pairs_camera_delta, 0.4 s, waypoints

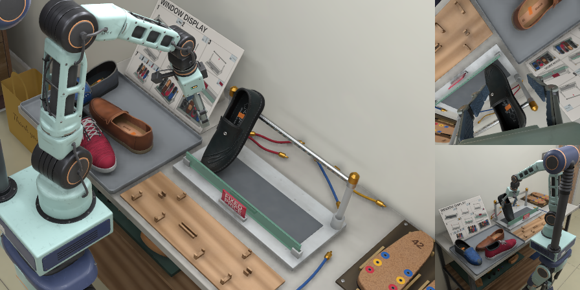R -59 -103 1774, 14 55 82, -39 -73 55, 101. Base. Camera 1380, 10 -72 -68

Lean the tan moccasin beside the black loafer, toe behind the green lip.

position x=-100 y=-21 z=+53 rotation rx=-6.0 ry=+2.6 rz=+33.8 | base forward=+0 left=+0 turn_left=+0.0
